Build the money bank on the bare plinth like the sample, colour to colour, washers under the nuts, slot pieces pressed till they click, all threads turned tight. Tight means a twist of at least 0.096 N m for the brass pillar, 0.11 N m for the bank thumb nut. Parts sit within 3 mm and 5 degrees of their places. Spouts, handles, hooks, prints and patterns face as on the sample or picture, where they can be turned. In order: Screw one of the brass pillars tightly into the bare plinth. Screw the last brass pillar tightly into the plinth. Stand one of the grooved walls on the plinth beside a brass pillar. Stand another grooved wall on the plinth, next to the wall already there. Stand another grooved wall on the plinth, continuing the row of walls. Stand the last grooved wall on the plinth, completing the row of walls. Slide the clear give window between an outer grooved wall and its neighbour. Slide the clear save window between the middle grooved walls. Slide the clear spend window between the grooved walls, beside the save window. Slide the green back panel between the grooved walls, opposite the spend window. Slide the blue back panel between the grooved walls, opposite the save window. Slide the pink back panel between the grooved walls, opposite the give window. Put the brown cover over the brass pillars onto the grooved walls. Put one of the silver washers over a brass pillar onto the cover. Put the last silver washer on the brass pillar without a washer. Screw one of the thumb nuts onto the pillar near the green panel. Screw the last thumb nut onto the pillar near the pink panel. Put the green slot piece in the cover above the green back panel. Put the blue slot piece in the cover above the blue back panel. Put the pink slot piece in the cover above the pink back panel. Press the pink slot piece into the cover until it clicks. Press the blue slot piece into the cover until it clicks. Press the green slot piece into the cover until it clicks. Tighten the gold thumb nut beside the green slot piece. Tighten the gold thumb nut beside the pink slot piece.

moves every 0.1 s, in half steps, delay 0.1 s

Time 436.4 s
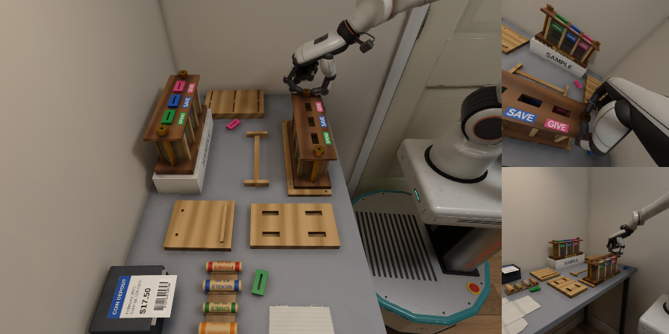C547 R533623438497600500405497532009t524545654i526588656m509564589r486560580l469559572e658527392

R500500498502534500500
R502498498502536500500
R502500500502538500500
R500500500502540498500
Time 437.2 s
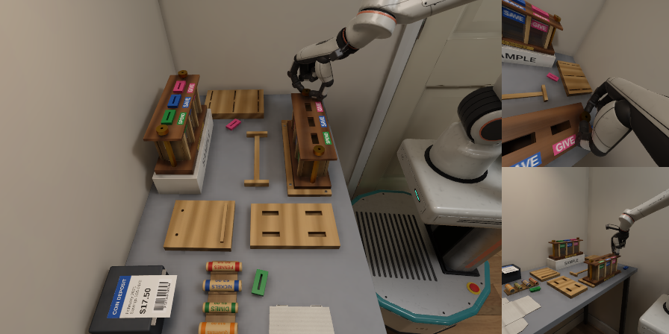C547 R534623438498600502438497578009t524545654i526588656m509564589r486560580l469559572e656527396

R500500498500578498500
R500500498502588498500
R500500498502594498500
R500500498500596498500
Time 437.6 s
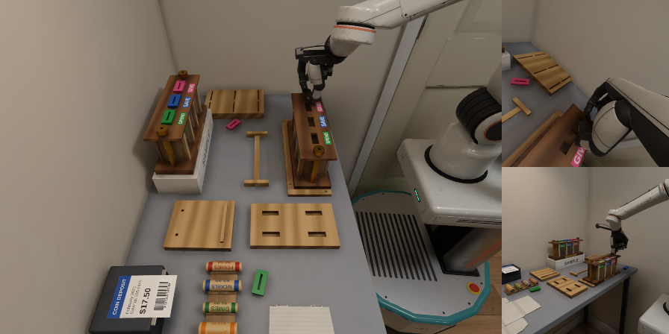C547 R534623437499600503497497600009t525545654i526588656m509564589r486560580l469559572e639526398

R500500500498598496500
R500500500498600496500
R498500500498602498500
R500500500498602498500
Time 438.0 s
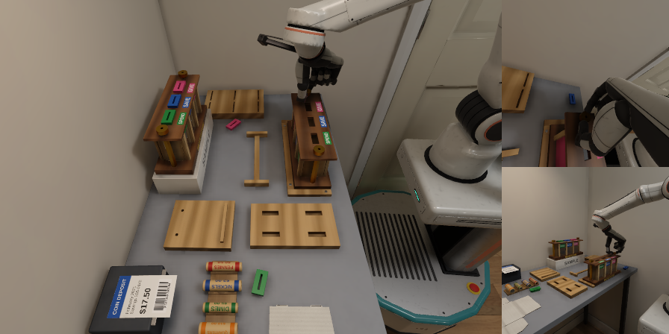C547 R534623436502600503567497575009t524545654i526588656m509564589r486560580l469559572e614532400

R500500500498600498500
R498500500498600498500
R500500500498602500500
R500500502498602500500
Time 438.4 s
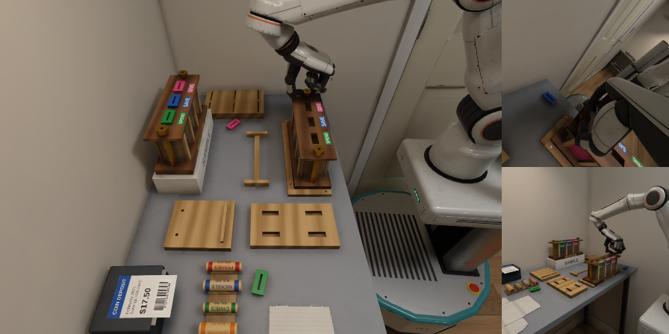C547 R533623436504600501600496508009t524545654i526587656m509564589r486560580l469559572e599540408

R500500502496602500500
R500500502496594500500
R500498502498586502500
R500498502498570502500
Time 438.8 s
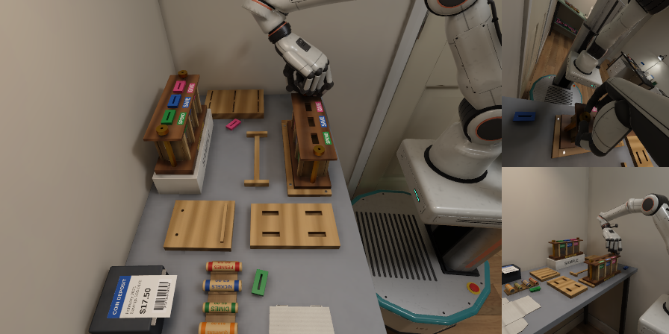C547 R533624436504600498576496435009t524545654i526587656m509564589r486560580l469559572e596543417

R502498500498548502500
R502498500498526502500
R502498500498512504500
hold
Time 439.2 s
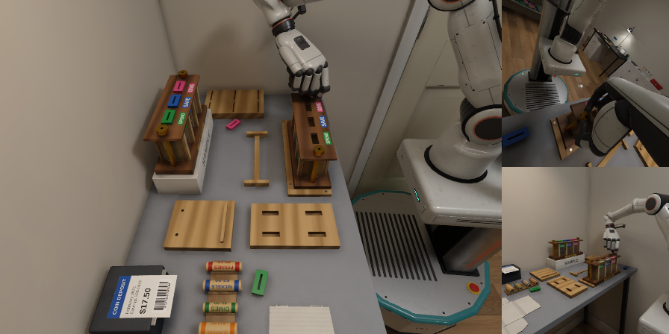C547 R532624436503600497564496423009t524545654i526587656m509564589r486560580l469559572e599542419

R504498500500500502500t502508497i500493497r499501499
Rt502505498i500496499
Rt501503499i500498499
R502498500500502500500t499500500i501500500r501499500
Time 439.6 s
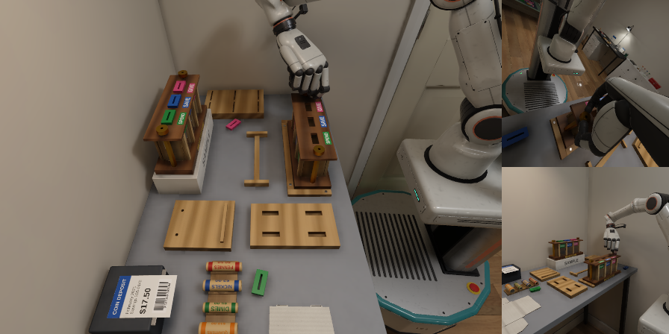C547 R532623436502600497564496423010t525544654i525588656m509564589r485561579l469559572e599542419

Rt499500500i501501500
R502500500500502500500t499499500i500501500
Rt500498500i500502500
Rt500497500i500502500
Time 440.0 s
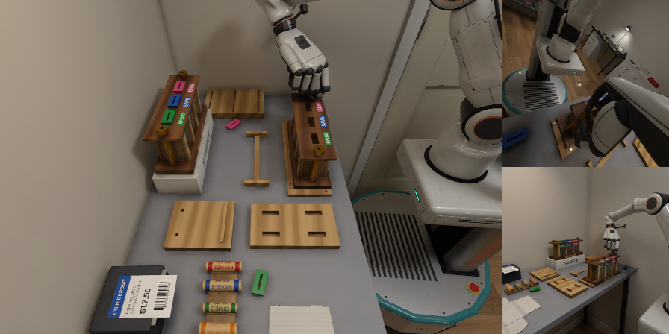C547 R532624436503600497563496422013t524543654i525590656m509564589r486560580l469559572e599542419

R502498498500492500500t500494500i499506500m500498506r500499505l501498505
R502498498500478500500m500497510l500498505
R502498498500462500500t500497500m500499512r500496506l501497505
R504498498500444500500m500500509r499498508l501499506
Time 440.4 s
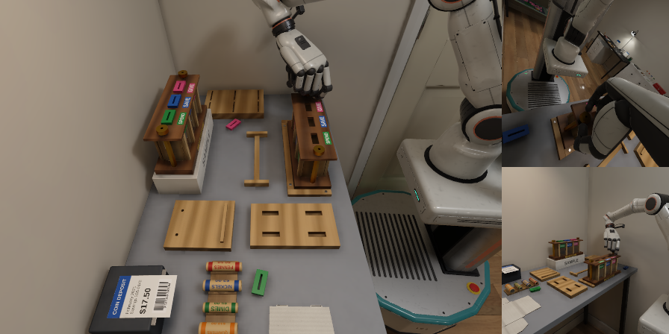C547 R533623436503600497574496433020t524537654i524596656m509561599r487558585l469557577e598543418

R504500498502428500500m499501506l501499506
R504500498502414500500r500501505l500500505
R504498498502406498500m500500502
R504498498502402498500r500500502
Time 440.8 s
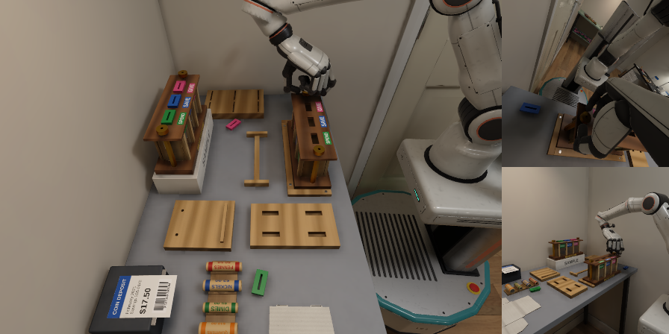C547 R533624436503600498599497490020t524537654i524596656m509562605r486557593l469556584e597542411

R506498500502402498500l501500501
R506498502502400498500
R504498502502402500500
R502498502502402500500
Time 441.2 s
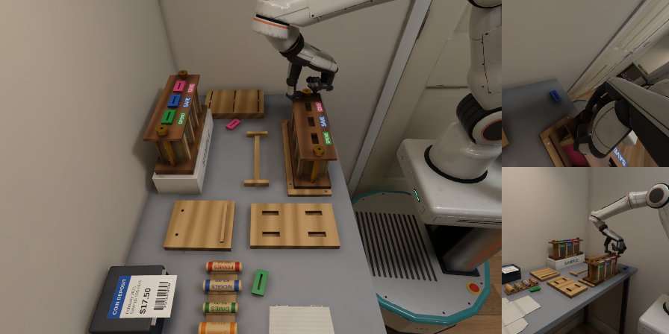C547 R534624437504600501579497561020t524537654i524596656m509562605r486557594l470556585e609534402

R504496502502404502500
R504496502502402502500
R502496502502402502500
R500496502502400502500
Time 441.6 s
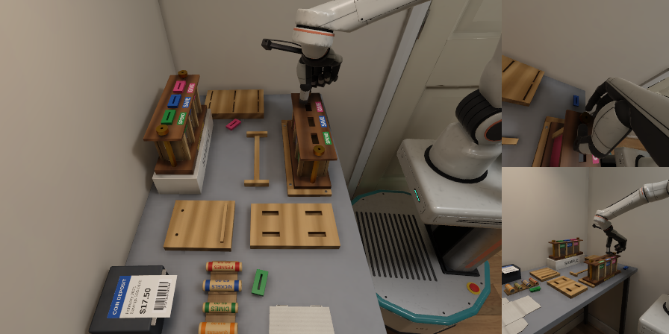C547 R534624437503600503517497598020t524537654i524596656m509562605r486557594l470556585e630527399

R502498502500402502500
R502498502500406504500
R500496502500414504500
R500496500500432504500
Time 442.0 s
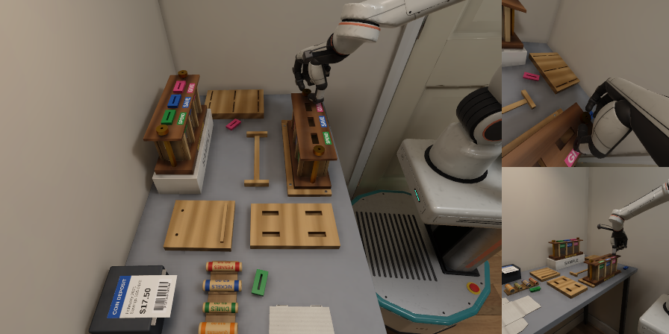C547 R534624438501600503448498586020t524537654i524596656m509562605r486557594l470556585e652526397

R500498500500444504500
R500498500500448504500
R500496502500454504500
R500496502500460504500
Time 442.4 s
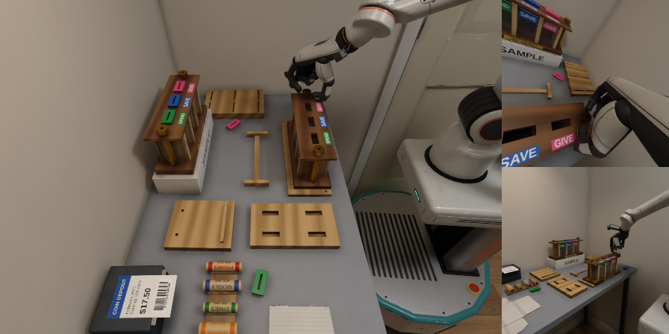C547 R533624438499600502419498559020t524537654i524596656m509562605r486557594l470556585e659527394

R500498502500466504500
R500498502498466502500
R500498502498466502500
R498498502498466502500
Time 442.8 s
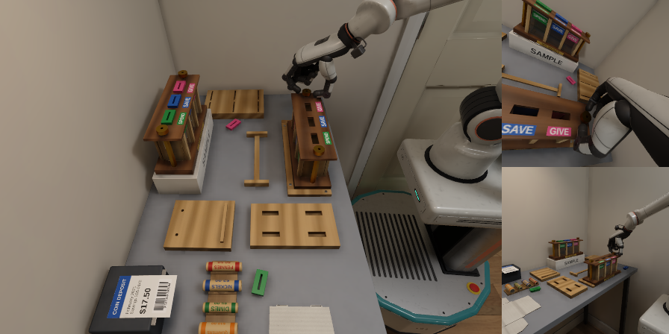C547 R533624438498600502406498535020t524537654i524596656m509562605r486557594l470556585e658527393

R498498502500466502500
R498498502500464502500
R500498500498464500500
R500498500498464500500
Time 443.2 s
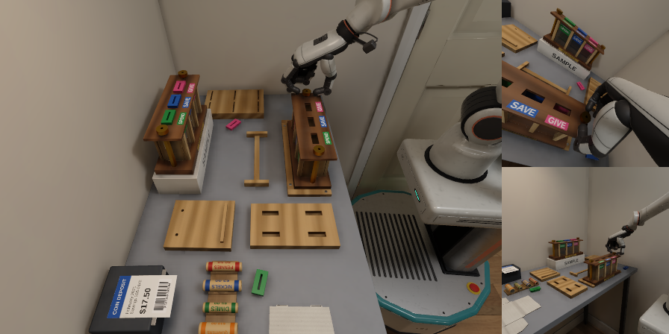C547 R533624438498600501400498508020t524537654i524596656m509562605r486557594l470556585e655526393

R498498502498464502500
R498500502498456502500
R498500500498448500500
R498500500498442500500
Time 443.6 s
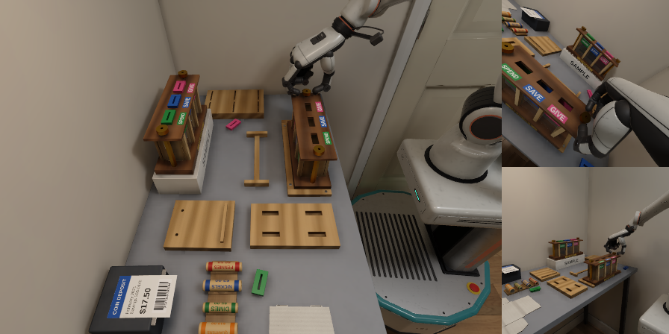C547 R532623438497600500403497474020t524537654i524596656m509562605r486557594l470556585e647526397

R500500500498436500500
R500500500498424498500
R498500498498414498500
R498502498498408498500
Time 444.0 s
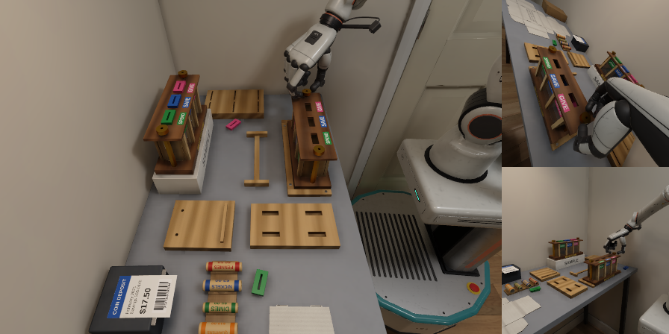C547 R532623437497600498433496426020t524537654i524596656m509562605r486557594l470556585e632528408

R500502498498414496500
R500500500498434496500
R500500500498458496500
R502500500498480496500
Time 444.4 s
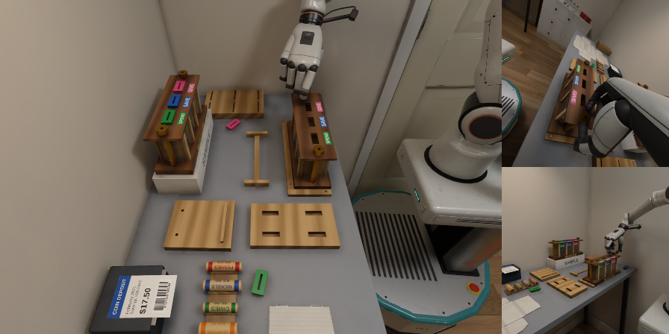C547 R532623437498600497478496403020t524537654i524596656m509562605r486557594l470556585e618532417

hold
R504500498
hold
Rt500504500i500496500
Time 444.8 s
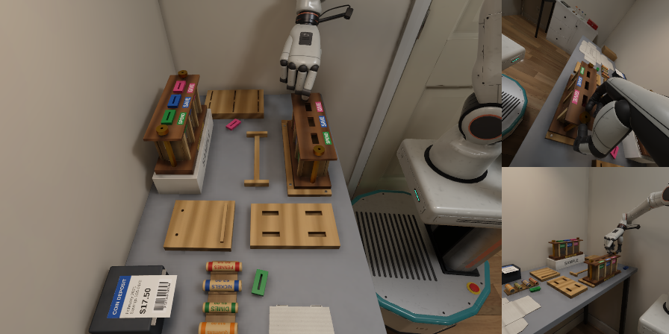C547 R532624437499600496480496402020t524537654i524596656m509562605r486557594l470556585e617533417

R502498500500502500500t500510500i501491500
R502498500500504500500t500501500i500499500
Rt500503499i500498499m500500498r500501498l500500498
Rt501505497i501496497m500499495r500500496l500500496
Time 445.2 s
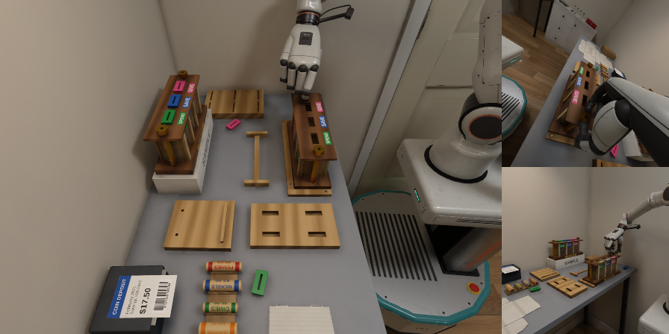C547 R532623437500600496478496402014t524541654i525592656m509562605r486557593l470556584e618533417

Rt501508497i501493497r500500496l501500496
R502500498502504500500t501507498i501494498m500500495r500500496l501501496
R502498498500514500500t501507498m500500495r500500496l501501496
R502496500500528500500t501509498i501493498m500500496r500501496
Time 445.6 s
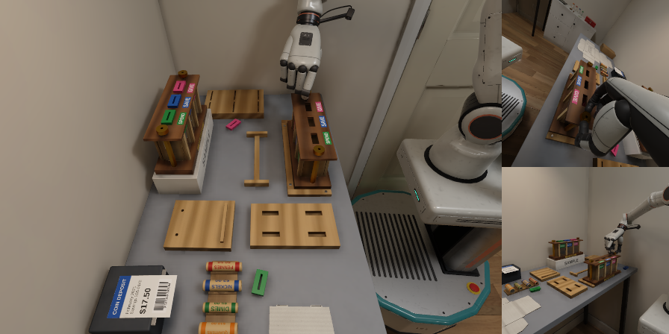C547 R532624437500600496474496404009t524544654i525588655m509561598r486557588l470557579e619532417

R502498500500548500500t501510496i501492497m500500496r500501496l500501497
R502498500502566502500m500500496r500501496l500501497
R504498500502582502500t501511496i501491497m500500496r500501496l500501497
R504498500502590502500m500501496r499501497l500501497
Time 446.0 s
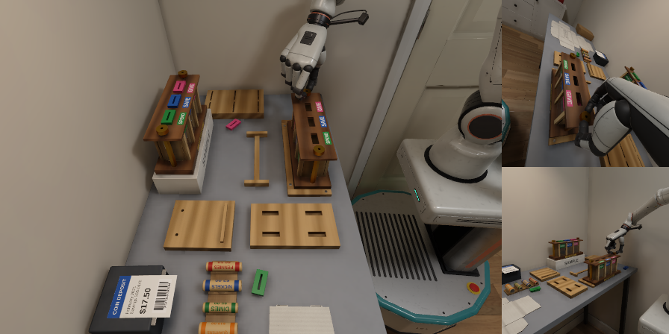C547 R532624437499600497433497426008t525545654i525588655m509561593r486558583l470558575e631528409

R504498500502586504500r499501497
R504498500502578504500
R502498500502568502500m500502499r500502499l500501499
R502498500502556502500
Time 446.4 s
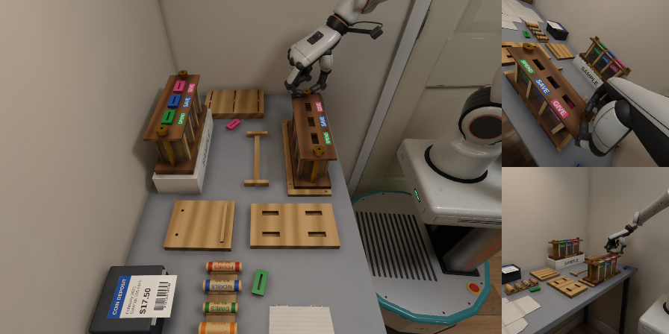C547 R533624438498600498403498477009t525545654i525588655m509563590r486559580l469559573e646526398

R502498500504544502500
R502500500504542500500r499502499
R502500500502542500500
R502500500502540500500
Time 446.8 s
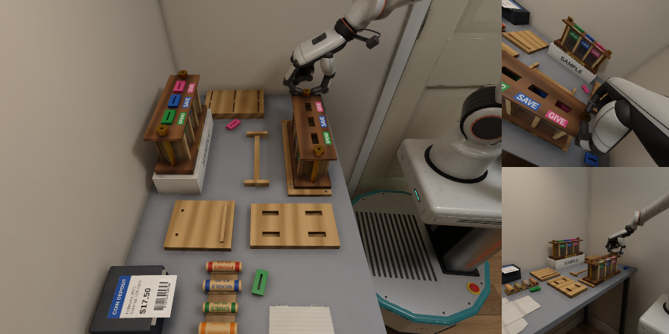C547 R533624438498600500401498510009t525545654i525588655m509564589r485561579l469560572e654526393

R502500500502536500500
R502500498502534500500
R502500500502536500500
R500500500500536500500
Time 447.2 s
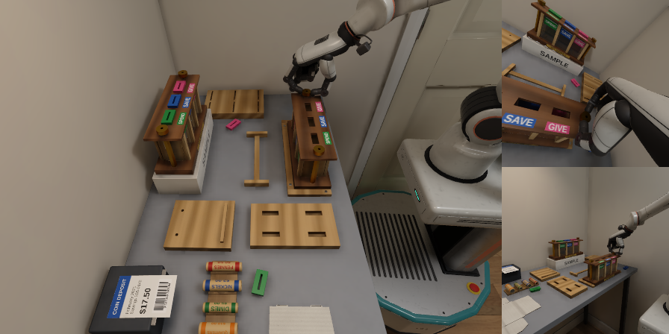C547 R533624438497600501407497537009t525545654i525588655m509564589r485561579l469560572e659527393

R500500500500534500500
R502500500502536498500
R502500500502540498500
R500500500500544500500
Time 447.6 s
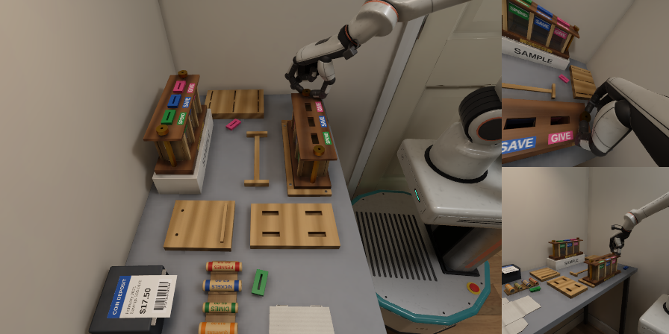C547 R534624438498600502421497562009t525545654i525588655m509564589r485561579l469560572e659527394

R500500500500544500500
R502500500500548498500
R502500498500562498500
R500500498500580498500
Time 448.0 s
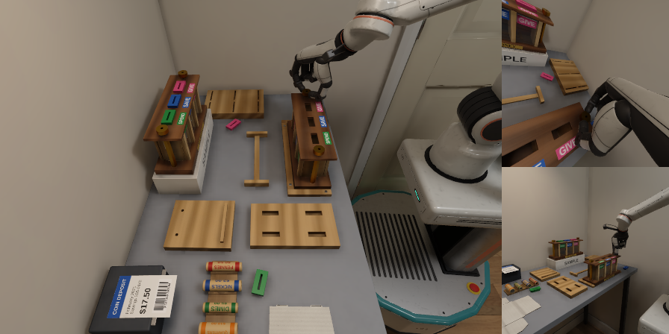C547 R534624437498600502451497587009t525545654i525588656m509564589r485561579l469560572e653526397

R500500500500588498500
R500500498500592498500
R500500498498598496500
R500500498498600496500
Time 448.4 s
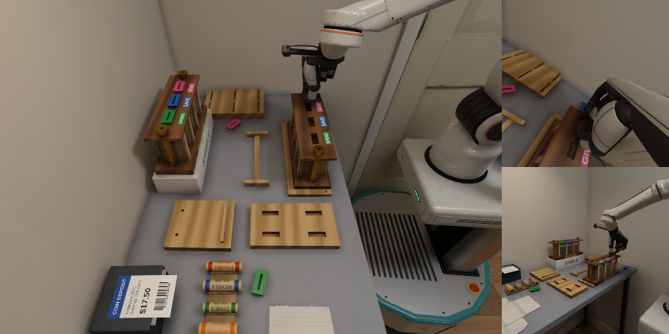C547 R534623437500600504529496596009t525545654i525587656m509564589r485561579l469560572e631527398

R500500498498600496500
R500500498496600498500
R500500498496602498500
R500500500496600498500
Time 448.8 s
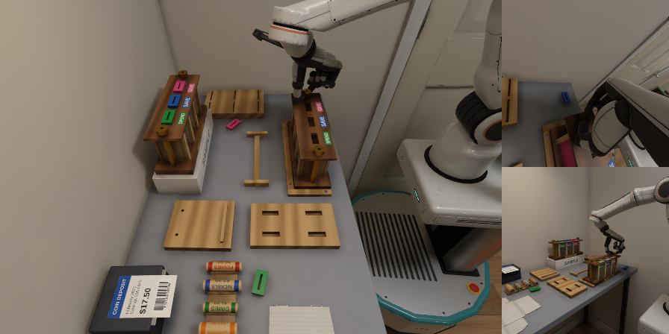C547 R534623436503600503582496557009t525545654i525587656m509564589r485561579l469560572e608534402

R500500500496600500500
R500500500496600500500
R500500500496602500500
R500500500496600502500
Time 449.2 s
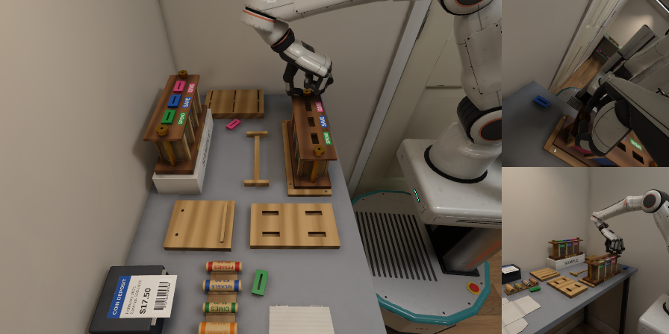C547 R533624436505600501597496475009t525545654i525587656m509564589r485561579l469560572e596542411

R500500500496592504500
R500500500496582504500
R500498500496564504500
R500498500496544504500
